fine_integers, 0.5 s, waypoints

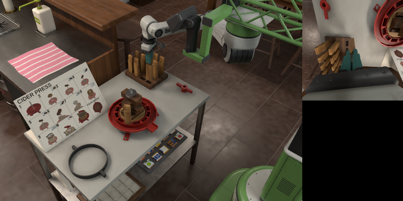R 812 36 233, 1 0 -100, -24 97 0, 8. Base. Camera -80 1005 1172, 49 -54 -69, -74 -67 0
81224,3579,23327,-3715,31135,15,806,0,0,0

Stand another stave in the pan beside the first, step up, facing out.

67986,16515,23336,-10278,29650,1,6,5,-6,-2
